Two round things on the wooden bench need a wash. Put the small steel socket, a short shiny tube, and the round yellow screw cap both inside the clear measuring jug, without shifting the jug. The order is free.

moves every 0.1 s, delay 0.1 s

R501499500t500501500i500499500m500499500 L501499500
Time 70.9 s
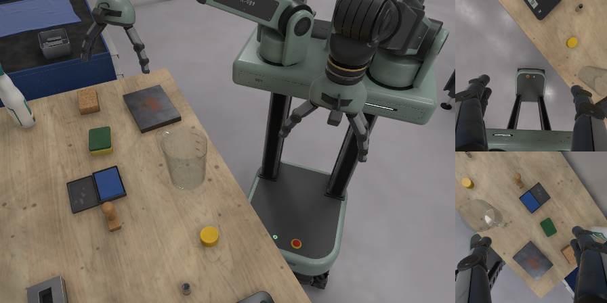C547 R432616434484596476403489521126t500425646i512574647m488574647e462569458 L544616367500600499406500534126t500575645i512426647m488426647e558565385

R504502494499500500500t500512500i500488500m500488500
R508507485498500500500
R515514473496500500500t500511499i500489499m500489499
R522521461495500500500t500507499i500490499m500490499 L500500499
R526525454493500501500t500506500i500489500m500489500
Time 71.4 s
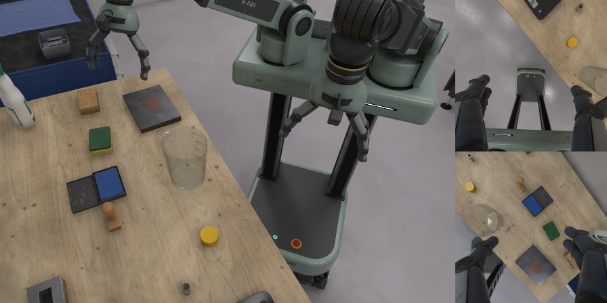C547 R436620426484595472403490521103t500439645i512559647m488559647e466573454 L544615367500600499406500534126t500575645i512426647m488426647e558565385

R528527450493500501500t500506500i500488500m500488500
R529528449492501501500t500506500i500488500m500488500
R529528448492501500500t500507500i500488500m500488500
R529529448491500500500t500508500i500488500m500488500
R529529448491500500500t500509500i500488500m500488500
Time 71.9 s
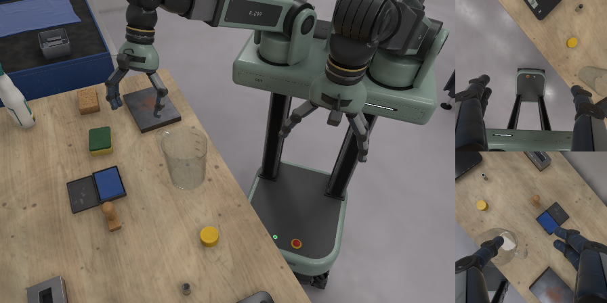C547 R447631406483592463403491523079t500447646i512543647m488543647e475582445 L544616367500600499406500534126t500575645i512426647m488426647e558565385

R529529448492500501500t500509500i500488500m500488500
R529529448492500501500t500509500i500488500m500488500
R528530448492500501500t500509500i500495500m500495500
R527530448491500500500t500511500i500495500m500495500
R527530449491500500500t500512500
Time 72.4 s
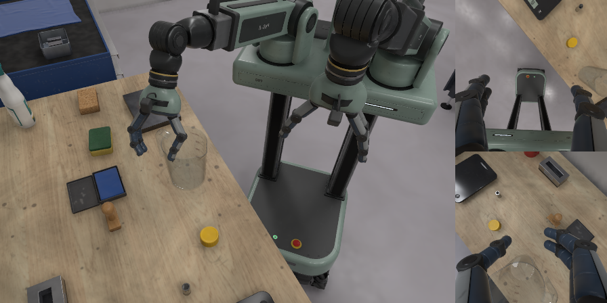C547 R459644384482587453403493524051t500461646i512529647m488529647e485595432 L544616367500600499406500534126t500575645i512426647m488426647e558565385

R527531449491500500500t500501500i500499500m500499500
R527532449492500501500t500506499i500493499m500493499
R526532449492501501500t500505500i500499500m500499500
R525533449492501501500t500511498i500494499m500494499
R524534449491500500500t500503500i500502500m500502500
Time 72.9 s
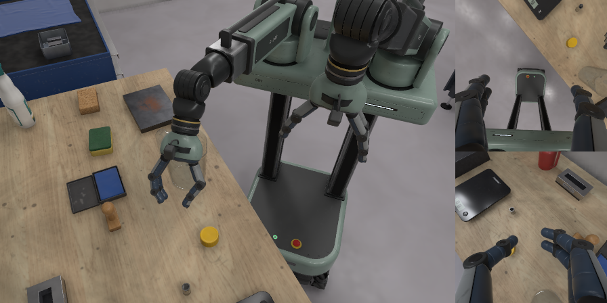C547 R471658361482580443403496525036t500471645i512524646m488524646e494609419 L544616367500600499406500534126t500575645i512426647m488426647e558565385

R522535451492500500500
R519536453492500500500
R514532461493500501500
R509527471
R504518483497500500500
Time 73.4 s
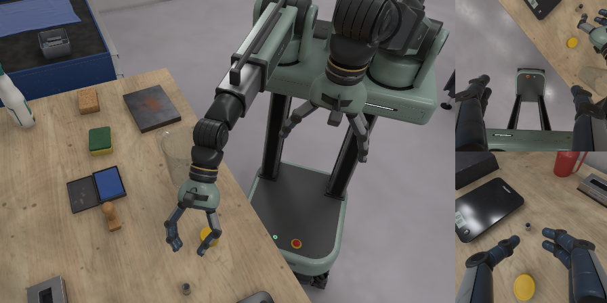C547 R479673341481573435403498526035t500473645i512525646m488525646e501624405 L544616367500600499406500534126t500575645i512426647m488426647e558565385

hold
hold
R500500500
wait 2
R498508494
R496518487
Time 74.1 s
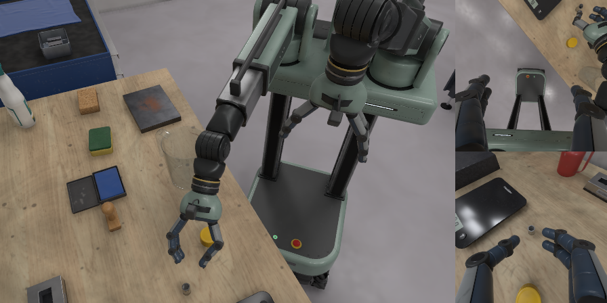C547 R480676338481572434403499526035t500473645i512526646m488526646e501629402 L544616367500600499406500534126t500575645i512426647m488426647e558565385

R494529480
R493533477
R494530480
R496522485
R498512492
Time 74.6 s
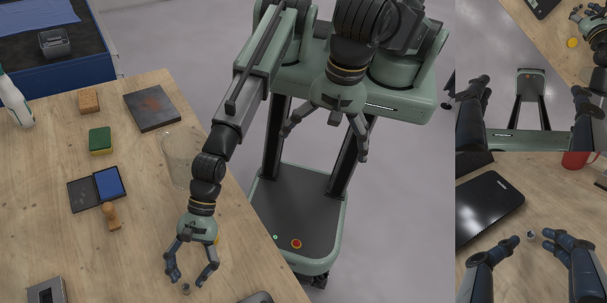C547 R478688331481572434403499526035t500473645i512526646m488526646e499638394 L544616367500600499406500534126t500575645i512426647m488426647e558565385

hold
hold
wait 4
R501498500
hold
hold
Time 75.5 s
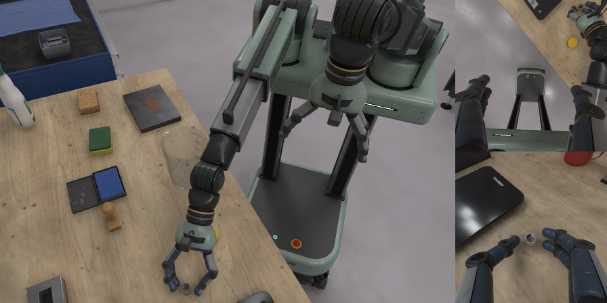C547 R477691329481572434403499526035t500473645i512526646m488526646e498641392 L544616367500600499406500534126t500575645i512426647m488426647e558565385

hold
Rt500505500i500495500m500495500
Rt500511500i500489500m500489500
Rt500511500i500489500m500489500
Rt500511500i500489500m500489500
Rt500503499i500498499m500498499
Rt500505498i500496499m500496499
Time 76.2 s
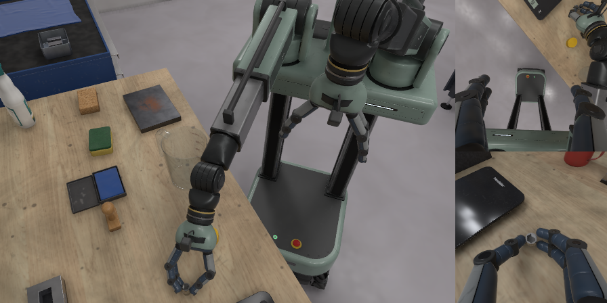C547 R477690329481572434403499526014t500484645i512515646m488515646e498641392 L544616367500600499406500534126t500575645i512426647m488426647e558565385

Rt500508497i500495498m500495498
Rt500507497
R500497501t500507498i500495499m500494498
R500488501501501499500m500493498
R500476504502502498500
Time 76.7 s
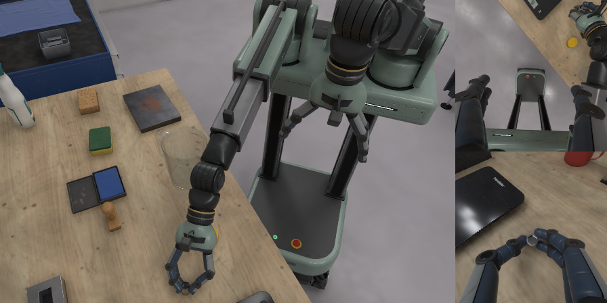C547 R477690329481572434403499526010t500487644i512513646m488515646e498641392 L544616367500600499406500534126t500575645i512426647m488426647e558565385

R499463513504503494500m500492498
R499454525507505491500
R499452537509506488500
R499455546510507487500
R499459551510507487500
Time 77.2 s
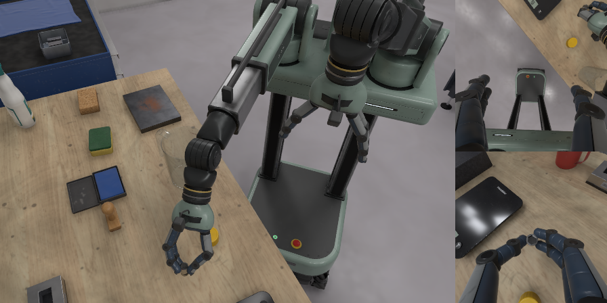C547 R477676336485578440405506531010t500486645i512512646m488514647e496626395 L544616367500600500406500534126t500575645i512426647m488426647e558565385

R498462554510507487500
R498465556510507487500
R498467557510507487500
R498469558510507486500
R498470559510507486500
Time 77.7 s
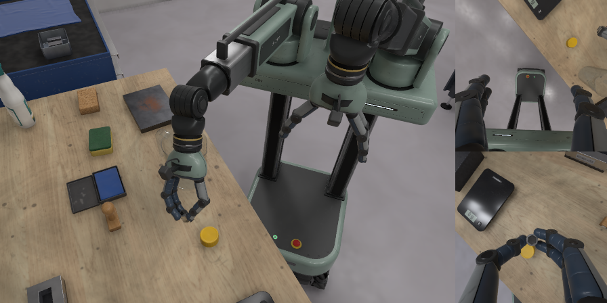C547 R476660359495588453411518542010t500486645i512512646m488514647e492608410 L544616367500600500406500534126t500575645i512426647m488426647e558565385

R498472559511507486500
R498473560511507487500
R498475561511506487500
R497478561510506487500
R497486560510506487500
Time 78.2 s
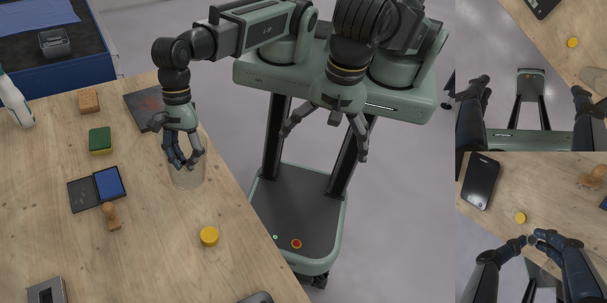C547 R476648385509594466421527555010t500486645i512512646m488514647e485596425 L544616367500600500406500534126t500575645i512426647m488426647e558565385

R498495556510506487500
R499506542508505490500
R499514526506504493500
R499513511
R500507504502501498500
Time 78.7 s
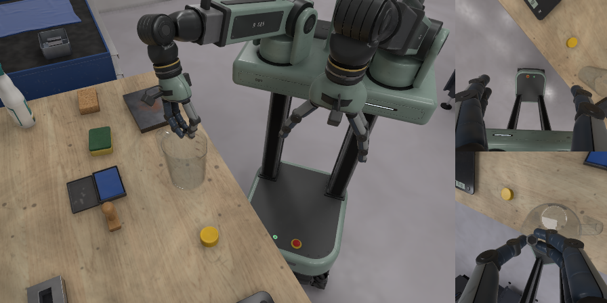C547 R475647406522595476430532564010t500486645i512512646m488514647e479595438 L544616367500600499406500534126t500575645i512426647m488426647e558565385

hold
hold
hold
R500510499
R500523499
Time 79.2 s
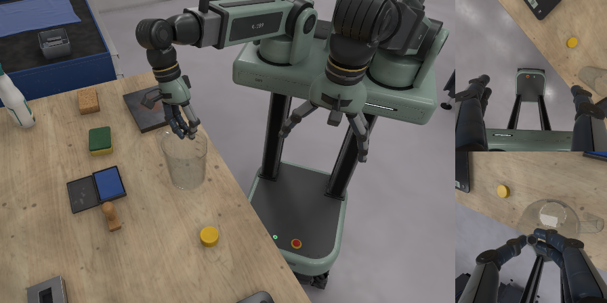C547 R475649407523595477432532565010t500486645i512512646m488514647e479597438 L544616367500600499406500534126t500575645i512426647m488426647e558565385

R500538498
R500546499
R500546499
R500540500500500500500
R500532500
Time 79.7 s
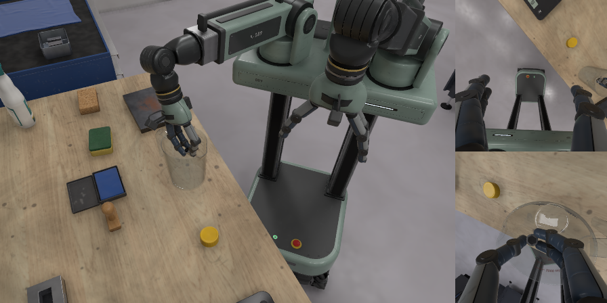C547 R475666407523595478432532565010t500486645i512512646m488514647e478608438 L544616367500600499406500534126t500575645i512426647m488426647e558565385

R500524500
R501515500
hold
hold
R500499500
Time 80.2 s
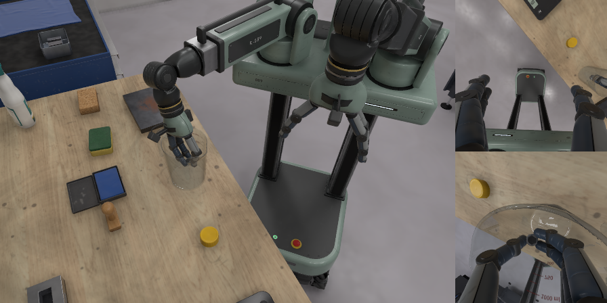C547 R475675407524595478432533565010t500486645i512512646m488514647e479616438 L544616367500600499406500534126t500575645i512426647m488426647e558565385

Rm500492497
hold
Rt500504499i500498500m500496499
Rt500501500i500500501m500500501
Rt500498500i500502500m500502500
Rt500496500i500504500m500504500
Ri500504499m500503499
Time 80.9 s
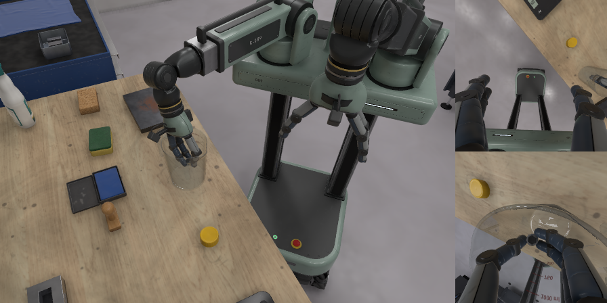C547 R475675407523595478432532565012t500485645i512513647m488515647e479616438 L544616367500600499406500534126t500575645i512426647m488426647e558565385

hold
Rt500498500i500502500
Ri500502500
hold
hold
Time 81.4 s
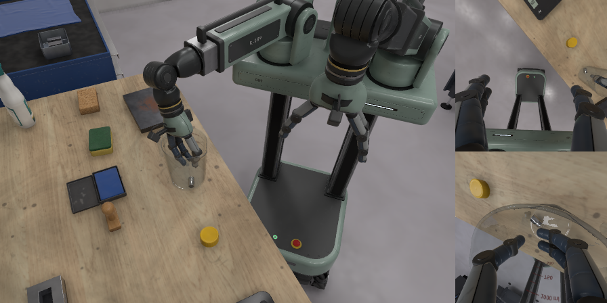C547 R475675407523595478432532565019t500481645i512517646m488518647e479616438 L544616367500600499406500534126t500575645i512426647m488426647e558565385

R501493500 L505499497500499500500
R500482500 L513499491500497500500
R500469500 L523499484500494500500
R500458500 L533499478500491500500
R501449497499500503500 L535499477500491500500
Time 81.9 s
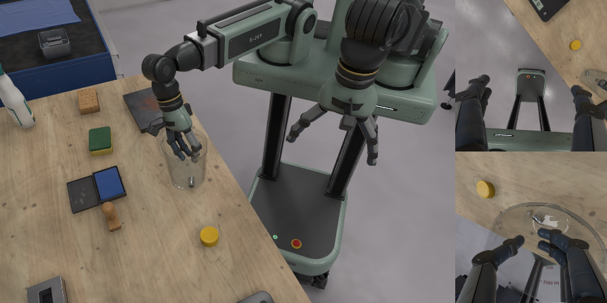C547 R474668407523595477432532565020t500481645i512518646m488518647e479613438 L549616364500600499405500530126t500575645i512426647m488426647e561565383

R503442493497500509500 L531499481500492500500
R506448480495500515500 L521499487500494500500
R510464462494500519500
R513484446494500520500 L504500497
R514501438494501521500 L501500499
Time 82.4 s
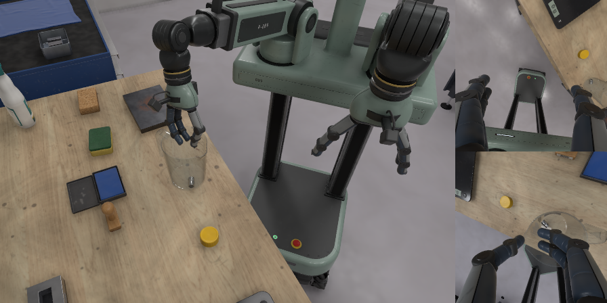C547 R476648399506596472427523564020t500481645i512518646m488518647e486596436 L559615357499600500402500521126t500575645i512426647m488426647e570565377

R516511437493501521500
R520518438493501522500
R528523443492500522500
R537527450492500522500
R546530462492500522500
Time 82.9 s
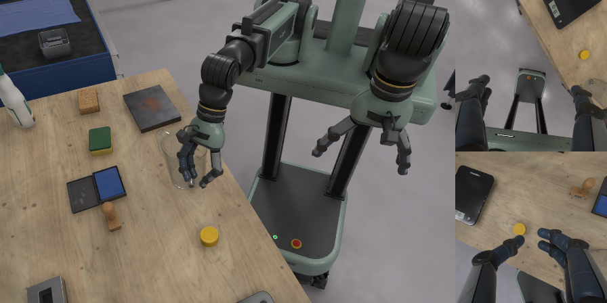C547 R484654372476590464423505563020t500481645i512518646m488518647e505601419 L559616357500600500402500521126t500575645i512426647m488426647e570565377

R553533476493500522500
R551538486493500522500
R541544489493500521500
R526544489494500518500
R511538489496500513500
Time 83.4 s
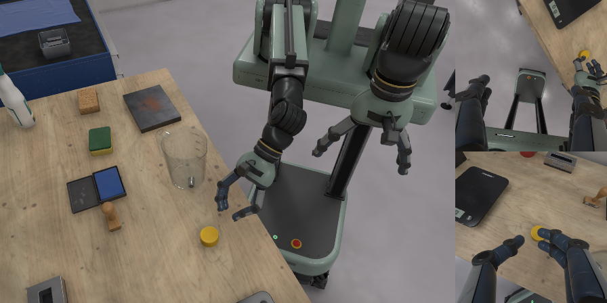C547 R503670363449574456425487564020t500481645i512518646m488518647e534620415 L559616357500600500402500521126t500575645i512426647m488426647e570565377

R501526492497499508500
hold
R499505499
hold
hold
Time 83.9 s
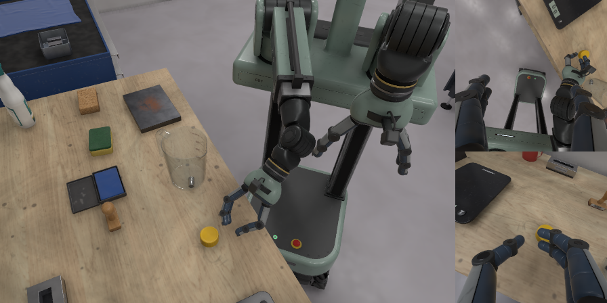C547 R504679360443567453426482564020t500481645i512518646m488518647e539633413 L559616357500600500402500521126t500575645i512426647m488426647e570565377

hold
Rt500509500i500511500m500511500
Rt500520493i500515502m500515502
Rt500520493i500517503m500517503
Rt500517492i500517502m500518502
Ri500518500m500518500
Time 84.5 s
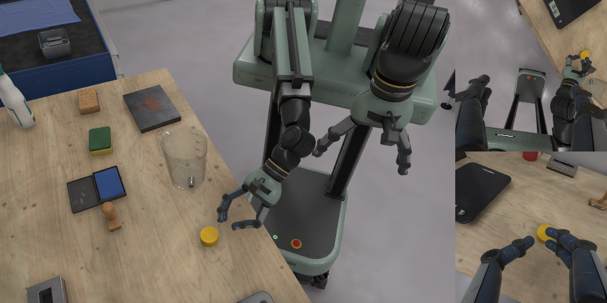C547 R504679360443567453426482564017t500499640i512533649m488533649e539633413 L559616357500600500402500521126t500575645i512426647m488426647e570565377

Ri500518499m500518499
Rt500502499i500518499m500518499
Ri500517498m500517498
Ri500513498m500514498
Ri500511499m500512498
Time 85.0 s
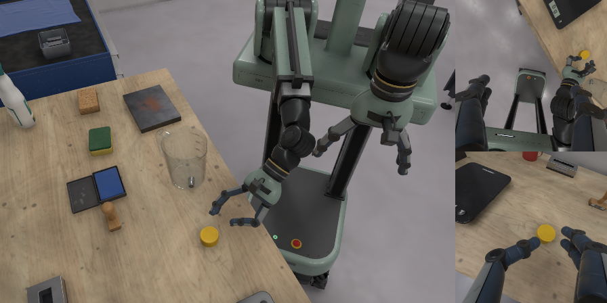C547 R504679360443567453426482564037t500505637i512559648m488559648e539633413 L559616357500600500402500521126t500575645i512426647m488426647e570565377

Ri500508499m500509499
Ri500507499m500508499
Ri500507499m500507499
Ri500507499m500507498
R497504498i500506499m500507498
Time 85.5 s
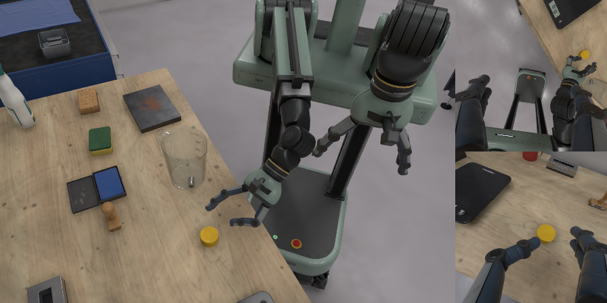C547 R504679360443567453426482564050t500506637i512572646m488574646e539633413 L559616357500600500402500521126t500575645i512426647m488426647e570565377

R491513494500501500500i500506498m500507498
R485523489i500507498m500506498
R481531486i500506498
R482532485
R485526488
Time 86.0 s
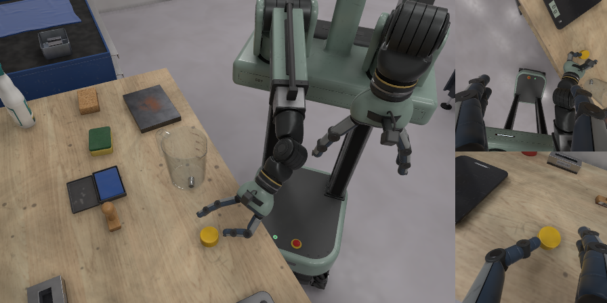C547 R499687356442567453426482565059t500506637i512582643m488582643e536638410 L559616357500600500402500521126t500575645i512426647m488426647e570565377

R491517492
R495508497
hold
hold
hold
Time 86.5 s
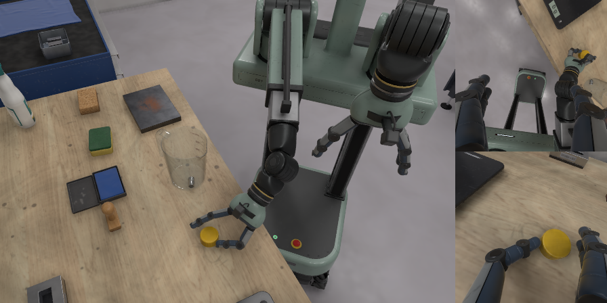C547 R496693354442567453426482565059t500506637i512582643m488582643e533644406 L559616357500600500402500521126t500575645i512426647m488426647e570565377

Ri500494503m500494503
Ri500494502m500494502
Ri500494502m500489504
Ri500496501m500491503
Ri500495501m500491503
Ri500495501m500492502
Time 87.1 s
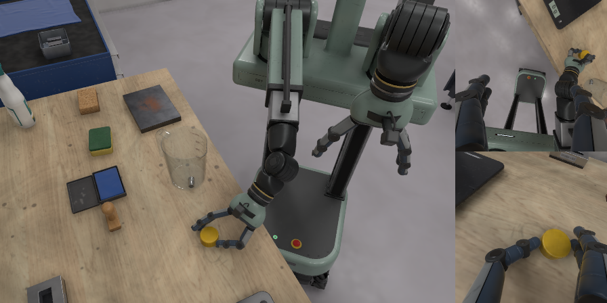C547 R496693354442567453426482565050t500506637i512575646m488571647e533644406 L559616357500600500402500521126t500575645i512426647m488426647e570565377

Ri500495501m500493501
Rm500494500
Rt500501499m500494500
Rt500501500m500492501
Rt500501501m500489502
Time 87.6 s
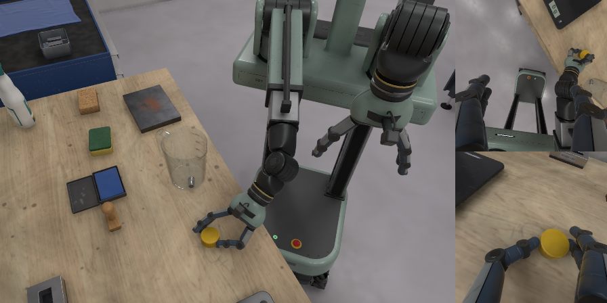C547 R496693354442567453426482565045t500505637i512570647m488565648e533644406 L559616357500600500402500521126t500575645i512426647m488426647e570565377

Rt500500502m500486502
Rt500500502m500485502
hold
R500494500501500499500
R499482499501500497500
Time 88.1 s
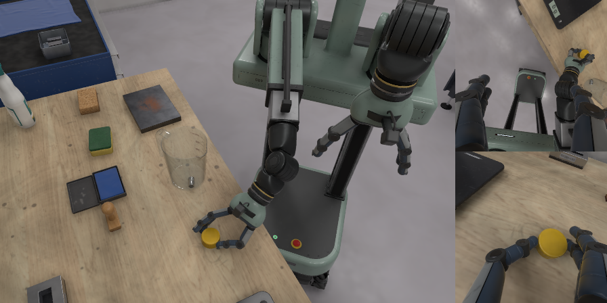C547 R496693354442567453426482565046t500503640i512569647m488561648e533644406 L559616357500600500402500521126t500575645i512426647m488426647e570565377

R498465501501499492500
R497449503502498485500
R496438508503497480500
R494434513504496477500
R492434519504495477500
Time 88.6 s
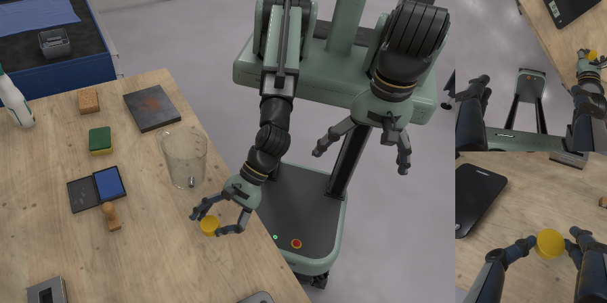C547 R495672356459580455422495563046t500501642i512569647m488559648e524622408 L559616357500600500402500521126t500575645i512426647m488426647e570565377

R491436525503495476500
R489440532503495476500
R486446540503495476500
R483453546504496476500
R481459552504496476500
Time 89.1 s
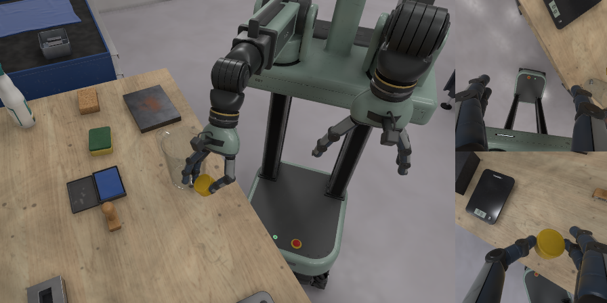C547 R491650368489590457420518558046t500501642i512569647m488559648e509601416 L559616357500600500402500521126t500575645i512426647m488426647e570565377

R480465556504496476500
R479470559504496476500
R479479559505496477500
R479491559505496477500
R483503549504496480500
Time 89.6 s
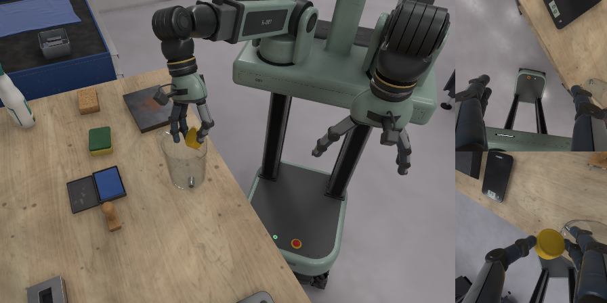C547 R483636392523590462427542555046t500501642i512569647m488559648e487589432 L559616357500600500402500521126t500575645i512426647m488426647e570565377

R488515533503497484500
R493518517503498490500
R497513507
R499505502501500498500
hold
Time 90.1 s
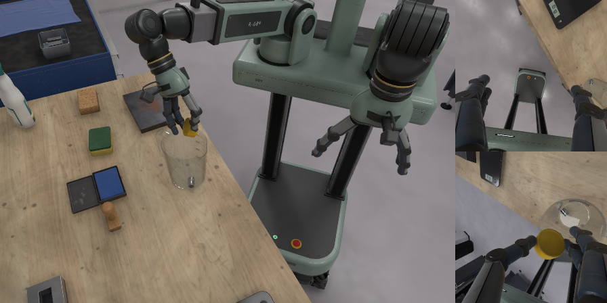C547 R479641404541585467434553554046t500501642i512569647m488559648e473594440 L559616357500600500402500521126t500575645i512426647m488426647e570565377

hold
hold
R501510501
R502521501
R503536501
R503545501
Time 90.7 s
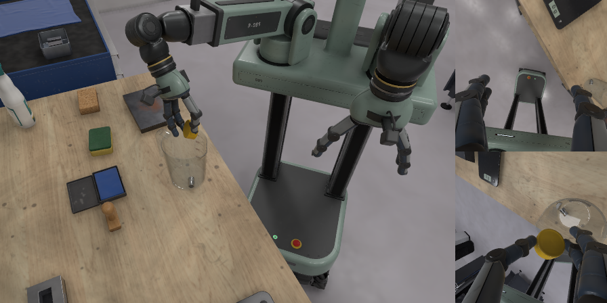C547 R479644404541585466434553554046t500501642i512569647m488559648e473597440 L559616357500600500402500521126t500575645i512426647m488426647e570565377

R502551501
R501551501
R500544501
R500536501
R500528501
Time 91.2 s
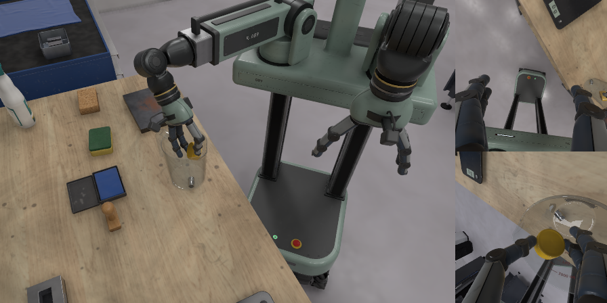C547 R480665404541585466435553554046t500501642i512569647m488559648e474613441 L559616357500600500402500521126t500575645i512426647m488426647e570565377

R500522500
R500514500
hold
R501501500
hold
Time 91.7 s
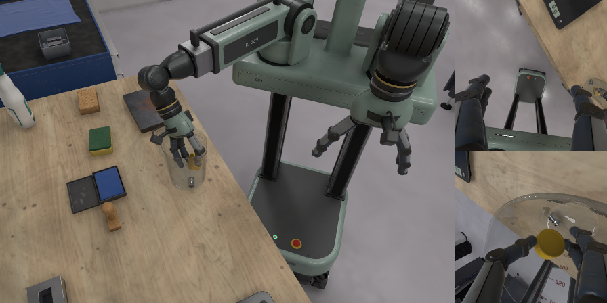C547 R480674404541585466434553554046t500501642i512569647m488559648e474620441 L559616357500600500402500521126t500575645i512426647m488426647e570565377

hold
hold
Rt500501500i500503500m500502501
Rt500501500m500499502
Rt500500499m500496503
R500499500m500495503
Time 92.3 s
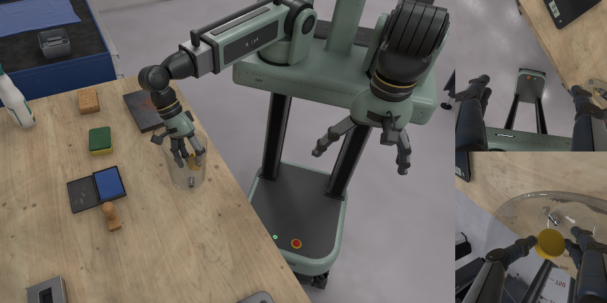C547 R480674404541585466434553554049t500500642i512572647m488561649e474620441 L559616357500600500402500521126t500575645i512426647m488426647e570565377

Rt500500499m500497502
Rt500501500m500502501
hold
hold
Rm500517494
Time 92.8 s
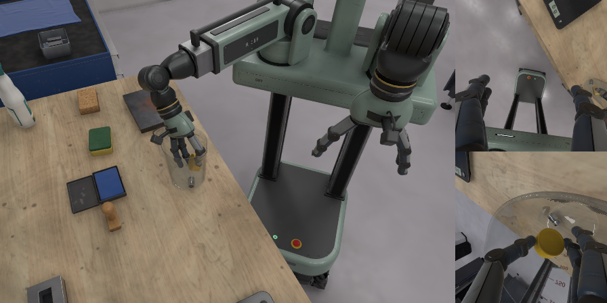C547 R480674404541585466434553554051t500500642i512573647m488562651e474620441 L559616357500600500402500521126t500575645i512426647m488426647e570565377

Rm500517493
Rm500514494
Rm500502498
Rm500496501
hold
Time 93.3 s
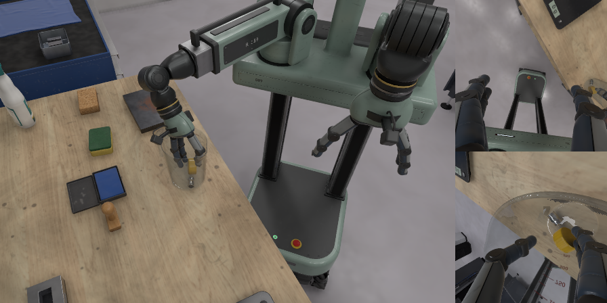C547 R480674404541585466434553554058t500500642i512573647m488578645e474620441 L559616357500600500402500521126t500575645i512426647m488426647e570565377

Rm500497501
hold
R500491500
R500479500
R500466500m500499500
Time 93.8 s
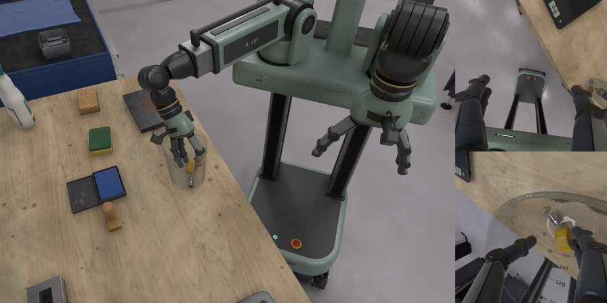C547 R480673404541585466434553554055t500500642i512573647m488573647e474620441 L559616357500600500402500521126t500575645i512426647m488426647e570565377

R501458500
R501450500
R501443499500501501500
R496438502500503506500
R490437505499506511500
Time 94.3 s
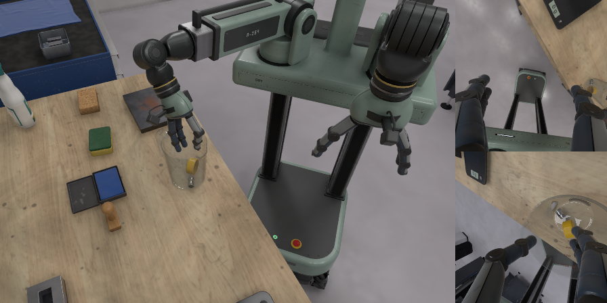C547 R480655404540585466434552554055t500500642i512573647m488572647e475606441 L559616357500600500402500521126t500575645i512426647m488426647e570565377

R478445513498508515500
R464456520498509516500
R452470526498509516500
R445481528498509517500
R442488530498509517500
